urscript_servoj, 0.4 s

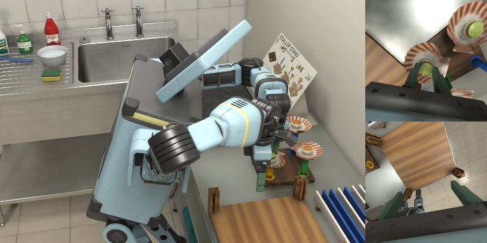R joints 12 134 32 124 137 -80 46, 333 -274 1190, 0 0 -100, 0 -100 0, 110. L joints 111 19 -83 104 93 -97 42, 427 33 1032, 0 0 -100, 68 73 0, 30. Torso joints 457. Base. Camera 154 -1362 2092, -3 83 -55, 100 2 -1
servoj([0.2164, 2.3436, 0.5506, 2.1695, 2.3824, -1.3903, 0.7985]) # right
rq_move(0) # right
servoj([1.9363, 0.3384, -1.4482, 1.8143, 1.6145, -1.6868, 0.7273]) # left
rq_move(186) # left
set_torso([0.457])
set_base([0.000, 0.000, 0.0000])

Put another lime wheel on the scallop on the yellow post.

servoj([0.2151, 2.3440, 0.5502, 2.1695, 2.3823, -1.3898, 0.7984]) # right
servoj([1.9349, 0.3386, -1.4483, 1.8156, 1.6132, -1.6862, 0.7283]) # left
rq_move(151) # left
set_base([0.000, 0.000, 0.0001])
